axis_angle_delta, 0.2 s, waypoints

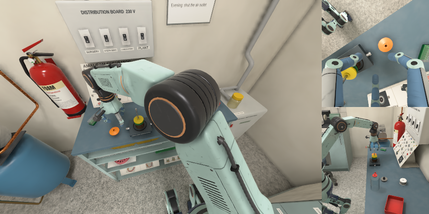R 448 349 118, 0 1 -100, 85 52 1, 68, tips 0 -42 147, 36 21 146, -36 21 146. Base. Head -11 46. Camera 60 194 573, 68 -14 -72, -20 -98 0

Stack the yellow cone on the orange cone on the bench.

position: 0.2 -3.8 3.7; rotation: 0.05 0.12 -0.99 1.8; gripper: 6.9; thumb: 0.0 -0.1 0.0; index: 0.1 0.1 0.0; middle: 0.0 0.0 0.0
base: 0.0 0.0 0.0
head: -0.2 0.0
